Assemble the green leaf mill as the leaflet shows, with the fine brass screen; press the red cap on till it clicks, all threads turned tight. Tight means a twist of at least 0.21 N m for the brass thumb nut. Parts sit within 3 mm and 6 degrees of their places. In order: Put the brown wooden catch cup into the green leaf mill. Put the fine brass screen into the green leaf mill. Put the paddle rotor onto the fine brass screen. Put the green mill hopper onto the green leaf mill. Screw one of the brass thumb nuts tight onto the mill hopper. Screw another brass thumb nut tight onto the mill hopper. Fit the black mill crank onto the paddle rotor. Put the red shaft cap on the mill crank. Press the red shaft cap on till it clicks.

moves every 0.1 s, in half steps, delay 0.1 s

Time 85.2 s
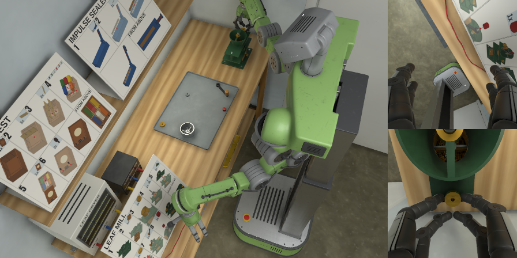C559 R536862630500600500409500540028t518478646i518522646m482509645r482491646e558806556 L465858358500600500444500583126t518574647i518426647m482426647r482574647e530822390

R518496471t500500501i500502500m500512501
R545496496i500499501r500492501
R544498534i500497500
R522500564
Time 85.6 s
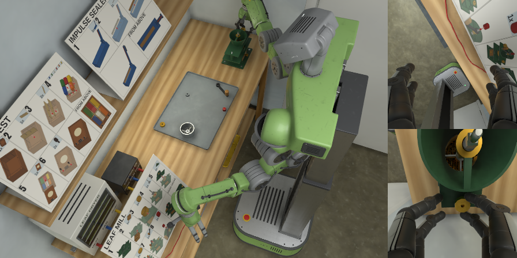C559 R539862626499600500408499540039t518477647i518532648m482522646r482478647e560809552 L465858357500600500444500583126t518574647i518426647m482426647r482574647e530822390

R488500565i500485498
R453500541i500485498
R439496494i500496500
R447494452i500501500
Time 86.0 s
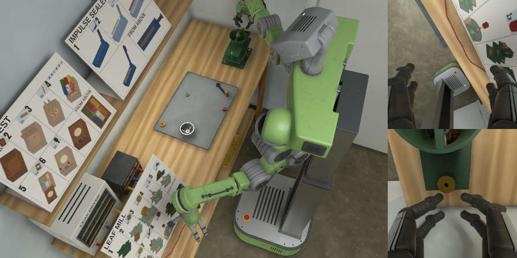C559 R535862637500600499409500540027t518477647i518521646m482523646r482478647e557799562 L466858359500600500444500583126t518574647i518426647m482426647r482574647e530822390

R482496428
R508500420t502508498
R542496457t502511497
R564500501t501502499
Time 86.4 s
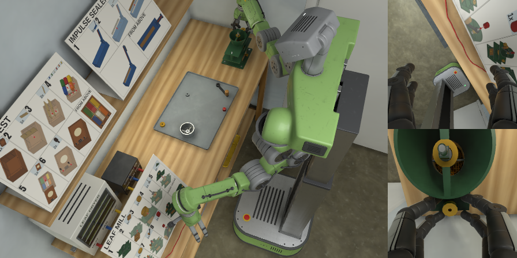C559 R534862624499600501408499540030t518477647i518523646m482523646r482478647e557809552 L466858357500600500444500583126t518574647i518426647m482426647r482574647e529822390

R553502545
R526502569e498444560
R491502570i500490499e483434559
R455502540i500488498
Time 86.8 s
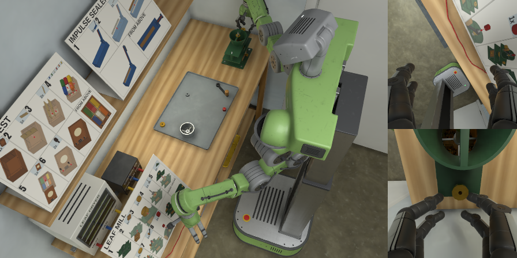C559 R541862633500600499408500540035t519478646i518528647m482523647r482477647e560805557 L465858357500600501444500583126t518574647i518426647m482426647r482574647e530822390

R438496492i500496499
R445492452i500499500
R479494428i500501500
R508498420t502509498
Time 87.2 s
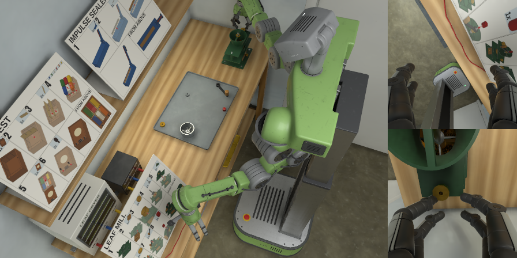C559 R533862633500600500408500540040t517466648i518522646m482523647r482477647e555802559 L466858359500600500444500583126t518574647i518426647m482426647r482574647e529823390

R545496457t501511498
R565500502t500503500
R553502545t500500501
R526504569t500499500
